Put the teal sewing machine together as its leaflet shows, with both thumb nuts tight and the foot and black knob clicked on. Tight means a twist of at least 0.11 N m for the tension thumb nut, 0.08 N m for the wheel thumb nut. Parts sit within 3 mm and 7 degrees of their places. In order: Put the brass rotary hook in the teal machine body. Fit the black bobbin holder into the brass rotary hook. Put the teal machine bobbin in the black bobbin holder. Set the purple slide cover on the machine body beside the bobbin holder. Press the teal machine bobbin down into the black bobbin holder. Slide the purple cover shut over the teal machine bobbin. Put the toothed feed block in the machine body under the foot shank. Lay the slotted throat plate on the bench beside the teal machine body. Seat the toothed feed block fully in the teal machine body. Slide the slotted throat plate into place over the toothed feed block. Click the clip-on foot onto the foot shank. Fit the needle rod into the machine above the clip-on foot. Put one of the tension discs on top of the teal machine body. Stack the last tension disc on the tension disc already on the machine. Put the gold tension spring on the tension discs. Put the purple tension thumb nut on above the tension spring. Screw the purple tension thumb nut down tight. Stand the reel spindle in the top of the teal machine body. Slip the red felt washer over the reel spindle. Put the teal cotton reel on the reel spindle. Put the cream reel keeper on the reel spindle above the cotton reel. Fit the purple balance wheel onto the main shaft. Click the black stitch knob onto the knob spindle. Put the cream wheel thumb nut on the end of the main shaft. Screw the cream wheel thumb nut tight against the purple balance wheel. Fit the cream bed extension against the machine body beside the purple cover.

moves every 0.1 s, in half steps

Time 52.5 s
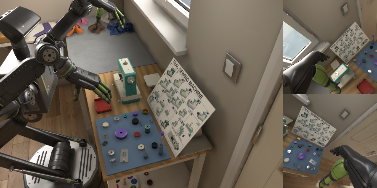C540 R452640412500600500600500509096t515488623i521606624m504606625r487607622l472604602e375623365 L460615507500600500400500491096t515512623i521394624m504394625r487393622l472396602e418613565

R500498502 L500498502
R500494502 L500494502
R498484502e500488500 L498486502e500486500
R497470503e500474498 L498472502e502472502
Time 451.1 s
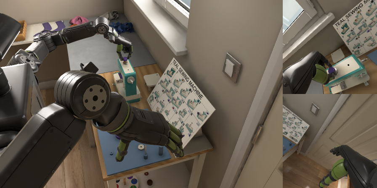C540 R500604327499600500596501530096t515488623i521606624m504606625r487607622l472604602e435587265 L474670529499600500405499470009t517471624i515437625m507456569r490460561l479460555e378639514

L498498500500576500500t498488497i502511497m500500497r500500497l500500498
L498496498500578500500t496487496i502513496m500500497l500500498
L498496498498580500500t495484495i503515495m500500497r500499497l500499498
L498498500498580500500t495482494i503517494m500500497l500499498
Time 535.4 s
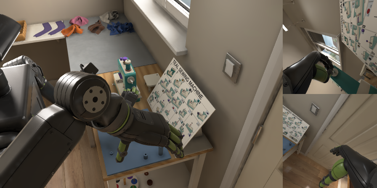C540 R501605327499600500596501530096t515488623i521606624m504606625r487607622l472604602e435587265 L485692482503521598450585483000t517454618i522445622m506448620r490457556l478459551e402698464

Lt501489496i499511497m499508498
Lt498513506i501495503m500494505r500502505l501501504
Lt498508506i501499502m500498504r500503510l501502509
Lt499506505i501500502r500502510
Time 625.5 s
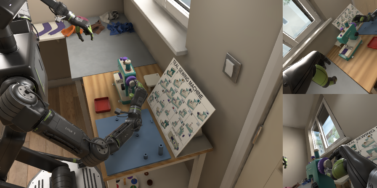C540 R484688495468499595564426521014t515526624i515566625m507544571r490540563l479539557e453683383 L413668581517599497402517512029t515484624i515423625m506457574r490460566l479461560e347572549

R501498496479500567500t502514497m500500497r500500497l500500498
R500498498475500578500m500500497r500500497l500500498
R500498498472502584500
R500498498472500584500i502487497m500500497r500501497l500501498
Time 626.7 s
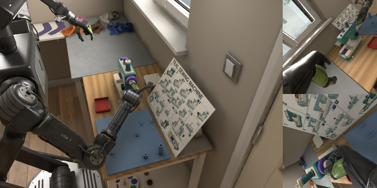C540 R485688496470498595539591514015t514526624i515566626m507545563r490542556l478542551e451685382 L413668581517599498402517512029t515484624i515423625m506457574r490460566l479461560e347572549

R498498498474498584500
R500498498474498584500
R500498498472500584500
R498498498472500584500
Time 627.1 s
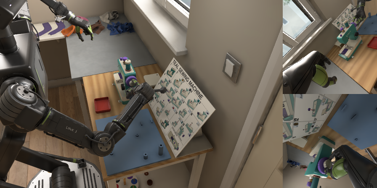C540 R485689496470499595476597493015t514526624i516567626m507545563r490542556l478542551e458678392 L413668581517599498402517512029t515484624i515423625m506457574r490460566l479461560e347572549

R498498498474500584500
R500498498474498582500
R500498498478498573500
R498498498483500560500t504513497r500501499e515464542
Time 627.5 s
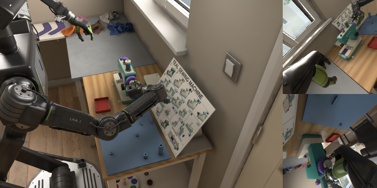C540 R485689496470499595430567478014t514526624i516567626m507545563r490542556l478542551e462671405 L413668581517599498402517512029t515484624i515423625m506457574r490460566l479461560e346572549

R498498498489502532500
R500498498496500509500
hold
hold
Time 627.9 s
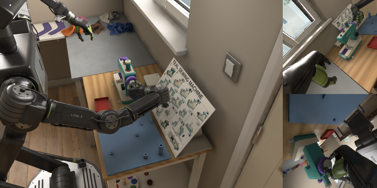C540 R485689496470499595417549474014t516527624i516567626m507545563r490543556l478542551e463668408 L413668581517599498402517512029t515484624i515423625m506457574r490460566l479461560e346572549

Rt501510497i501489497
Rt500503499i500496499
Rt500499500i500501500
Rt500497500i500503500
Rt501495500i501504500
Rt500494500i500505500m500499505r500498504l500498504
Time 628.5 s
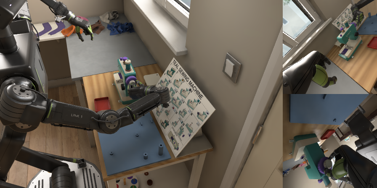C540 R485689496470499595417550474018t515525624i515570626m507545563r490543556l478542551e463668408 L413668581517599497402517512029t515484624i515423625m506457574r490460566l479461560e347572549

Rt500496501m500498507r500499503l500499503
Ri499501500m500498508r500498507l501498506
Rm500500506r500499504l501499503
R498498498504500491500i500499500m500501504
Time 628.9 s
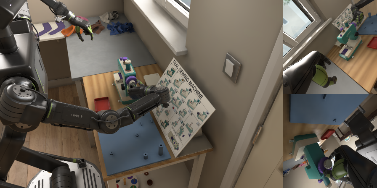C540 R485689496470499595417550474024t515520625i515574626m507543571r490541562l478540556e463668408 L413668581517599497402517512029t515484624i515423625m506457574r490460566l479461560e346572549

R497498497507500477500r500500502l500500502
R497498497513500458500m499500502r500500502
R498498498519500443500
R501498496524502427500r500500502l501500502
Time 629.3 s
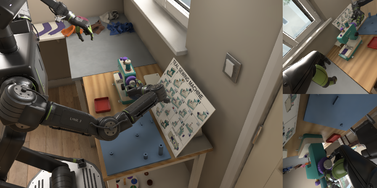C540 R485689496470499595435574480024t516520625i515573626m506543574r490540564l478540558e462671401 L413668581517599497402517512029t515484624i515423625m506457574r490460566l479461560e346572549

R501498496529500414500r500500502
R498498498530500410500e485526435
R498496500530500410500
R498496498530500410500
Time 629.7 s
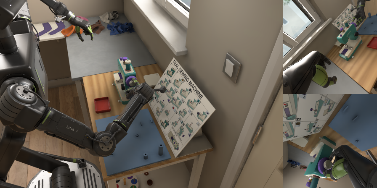C540 R485689496469499595496600500024t516520625i515573626m506543574r490540566l479540559e459678387 L413668581517599497402517512029t515484624i515423625m506457574r490460566l479461560e347572549

R498496498530502410500
R498498498530502410500
R498498498530502410500
R498498498530502410500
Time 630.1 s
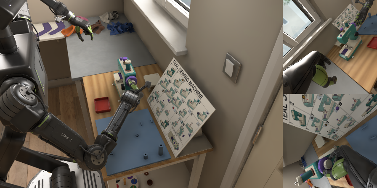C540 R485688496469499595552583518024t516520625i515573626m506543574r490540566l479540559e450685378 L413668581517599497402517512029t515484624i515423625m506457574r490460566l479461560e347572549

R498498498530500410500e465522474
R498498498530500410500
R501498496530502410500
R503498497529502412500
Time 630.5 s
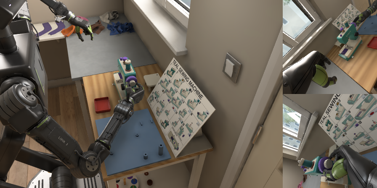C540 R484688496468499595593517531024t516520625i515573626m506543574r490540566l479540559e446687373 L413668581517599498402517512029t515484624i515423625m506457574r490460566l479461560e347572549

R503498497532502411500e532476511
R501498496532502411500
R496498499529500412500
R498496498527500422500
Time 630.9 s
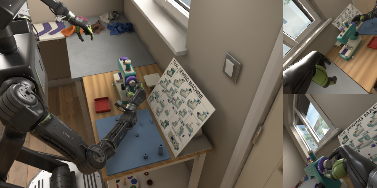C540 R484688495469500595582448526024t516520625i515573626m506543574r490540566l479540559e452684378 L413668581517599498402517512029t515484624i515423625m506457574r490460566l479461560e347572549

R497498497522498437500
R498498498514498464500
R498498498
R498496498
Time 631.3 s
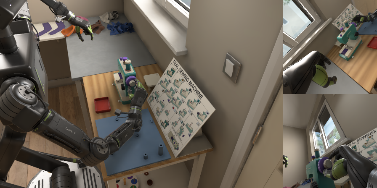C540 R484689495468499595562424520024t516520625i515573626m506543574r490540566l479540559e453683384 L413668581517599498402517512029t515484624i515423625m506457574r490460566l479461560e347572549

R498496498500500500500t500507500i500494500
hold
Ri500494500
Rt499506500i500493500
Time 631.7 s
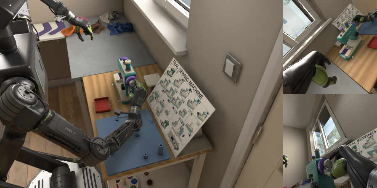C540 R484688495468499595562424520016t516525625i515569626m506543574r490540566l479540559e453683384 L413668581517599498402517512029t515484624i515423625m506457574r490460566l479461560e347572549

Rt499505499i500494499
Rt500510497i501490497m500500497r500500498l500500498
Rt501516495i502485495r500500497
Rm501500497l501500497
R499498496499500504500t502516496i502484496m500500497r500500497
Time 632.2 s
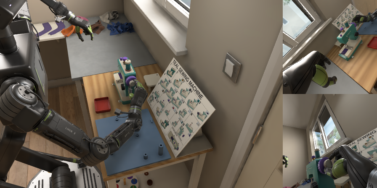C540 R484688496468499595562424520014t515527624i515567625m506543571r490540563l479540557e453683385 L413668581517599497402517512029t515484624i515423625m506457574r490460566l479461560e347572549

R501496496493500525500m500500497r500500497l501501498
R500496498485500550500m500500497l500500498
R501496496479502567500t501516496i502485496m500500497r500500497l500500498
R500496498475502578500
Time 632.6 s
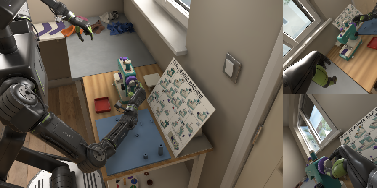C540 R484688496469499595586458528014t515526625i515566626m506543567r490540560l479540554e451684378 L413668581517599498402517512029t515484624i515423625m506457574r490460566l479461560e347572549

R500498498474500584500i502486496m500500497r500501497l500501498
R500498498474500584500
R500498498472498582500m500500497r500501498l500501498
R500498498472498582500
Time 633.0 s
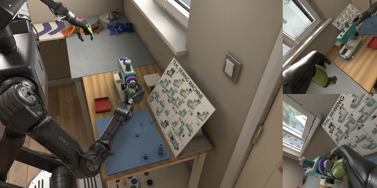C540 R484688496469499595592523531014t514526625i515566626m506544564r490541558l478541552e446687373 L413668581517599497402517512029t515484624i515423625m506457574r490460566l479461560e347572549

R500500498472500584500e487514524
R500500498472500584500t503517496m500501499r500501499l500501499
R500500498472500584500
R500500498474500584500
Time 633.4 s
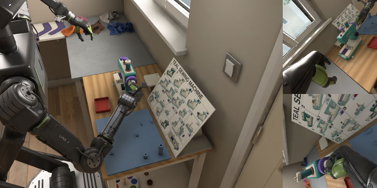C540 R485688496470498595558579520014t515526625i515567626m506544563r490542557l478542551e447687378 L413668581517599497402517512029t515484624i515423625m506457574r490460566l479461560e347572549

R500500498474500584500r499501499
R500500498472498584500e545464536
R501500496472498584500
R501500496472498584500
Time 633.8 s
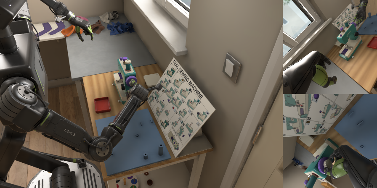C540 R485688496470498595499600501014t515527625i515567626m506544563r489543556l478542551e456681386 L413668581517599498402517512029t515484624i515423625m506457574r490460566l479461560e347572549

R500500498472498584500
R500500498474498584500
R501500496474500584500
R500500498472500582500
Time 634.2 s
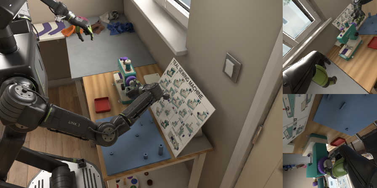C540 R485689496470499595440578482014t515527625i515567626m506544563r489543556l478542551e461674398 L413668581517599498402517512029t515484624i515423625m506457574r490460566l479461560e347572549

R498500498476500573500
R498500498481500557500
R498498498489500532500
R498498498497500512500
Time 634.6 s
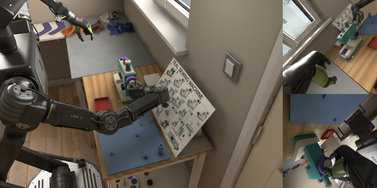C540 R485689496470499595417550474014t515527625i515567626m506544563r489543556l478542551e462669408 L413668581517599498402517512029t515484624i515423625m506457574r490460566l479461560e346572549

hold
hold
Rt502512497i501488497
Rt500504499i500496499
Rt500499500i500501500
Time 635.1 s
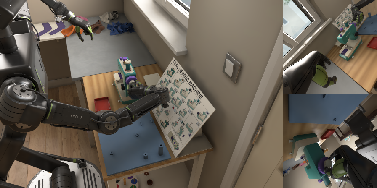C540 R485689496470499595417549475015t516526625i515567626m506544563r489543556l478542551e462669408 L413668581517599498402517512029t515484624i515423625m506457574r490460566l479461560e346572549

Rt500497500i501503500
Rt500495500i501505500
Rt500493500i500506500m500499505r500500503l501498503
Rt500496500i500504500m500500506r500499504l500499503
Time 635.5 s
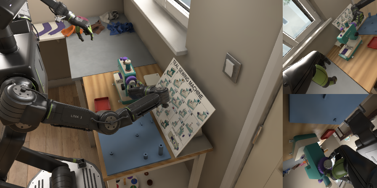C540 R485689496470499595417549475023t515520625i515574626m506544565r490542557l478541553e462669408 L413668581517599498402517512029t515484624i515423625m506457574r490460566l479461560e346572549

Ri500501500m500501507r500498507l501498505
R498498498500500498500m500500506r500499504l500499502
R498498498502500490500m500499505r500501504l500500502
R498498498507500477500t500501500r500500502l500500502
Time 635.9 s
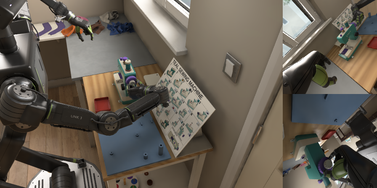C540 R485689496470499595420554475024t515520625i515574626m506543573r490542563l478540556e462669408 L413668581517599497402517512029t515484624i515423625m506457574r490460566l479461560e346572549

R499498496513500460500m500500502r500500502
R499498496519500443500
R498498498524500425500r500500501l501500501e494522443
R498498498526500416500r500499501l501500501
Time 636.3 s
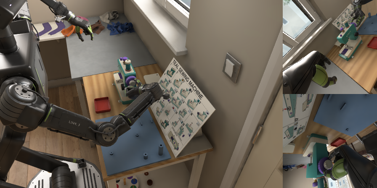C540 R485689496470499595454588486023t515520625i516574626m506544574r490541565l478540558e461674398 L413668581517599497402517512029t515484624i515423625m506457574r490460566l479461560e346572549

R499498496529500412500
R498496498530500410500r500499501l500500501
R498496498530500410500l500499501
R498496498530500410500
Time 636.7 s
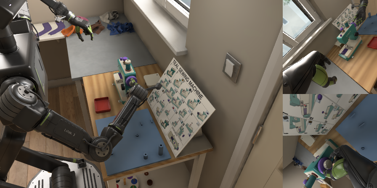C540 R485689496469499595520598508023t515520625i516574626m506544574r490540566l478539559e456680385 L413668581517599497402517512029t515484624i515423625m506457574r490460566l479461560e347572549

R498498498530502410500
R498498498530502410500
R498498498530502410500e460530467
R498496498530502410500
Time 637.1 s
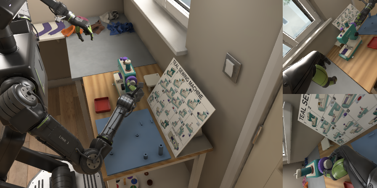C540 R484688496469499595572566524023t515520625i516574626m506544574r490540566l478539559e447687377 L413668581517599497402517512029t515484624i515423625m506457574r490460566l479461560e347572549

R498498498530500410500
R500500498530500410500
R503500497532502411500
R503498497532502411500e541466507
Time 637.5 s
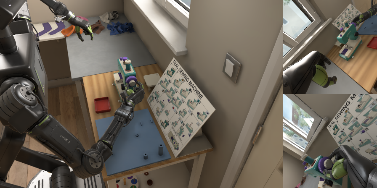C540 R484688496469499595595491531023t515520625i516574626m506544574r490540566l478539559e449685372 L413668581517599498402517512029t515484624i515423625m506457574r490460566l479461560e347572549

R503496495530502410500
R497496497529500412500
R497498497527500422500
R496496499522498437500
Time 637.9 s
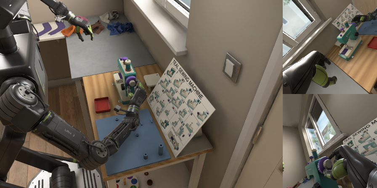C540 R484688495469500595570432523023t515520625i516574626m506544574r490540566l478539559e453683380 L413668581517599498402517512029t515484624i515423625m506457574r490460566l479461560e347572549

R498496498514498464500
R498496498
hold
Rt500506500i500494500
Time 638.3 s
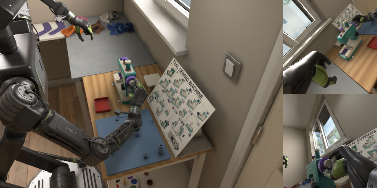C540 R484688495468499595562424520023t515520625i516574626m506544574r490540566l478539559e454683384 L413668581517599498402517512029t515484624i515423625m506457574r490460566l479461560e347572549

hold
Rt500506500i500494500
Rt500506500i500494500
Rt500504499i500495499
Rt500509497i501490497m500500498r500501498l501501498
Rt501515495i502485495m500500497r500500497
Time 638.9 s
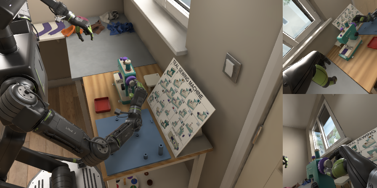C540 R484688495468499595563425520016t515526625i515568626m506544574r490540566l478539559e453683384 L413668581517599498402517512029t515484624i515423625m506457574r490460566l479461560e347572549

Rl501501497
R501498496499500504500t501515496i502485496m500500497r500500497
R501498496493500523500m500500497r500500497l500500498
R501498496484500548500m500500497l500500498
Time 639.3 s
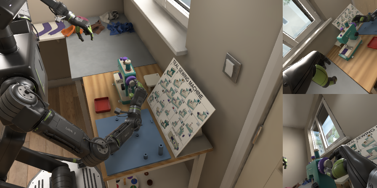C540 R484688496468499595568430522014t515526624i516567625m507544570r490540562l479540556e453683383 L413668581517599497402517512029t515484624i515423625m506457574r490460566l479461560e347572549

R501496496477502569500m500500497r500500497l500500498
R501498496475502578500
R500498498474500582500i501487496m500500497r500501497l500501498
R502498498474500584500
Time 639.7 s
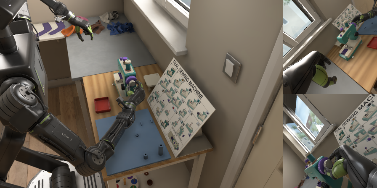C540 R484688496469498595594482530014t515526624i516567625m507544567r490540559l479540554e450684374 L413668581517599498402517512029t515484624i515423625m506457574r490460566l479461560e347572549

R500498498472500584500m500500497r500501498l500501498
R500500498472498584500
R501500496474500584500e486516528
R501500496472500584500t503515496m500501498r500501499l500501499
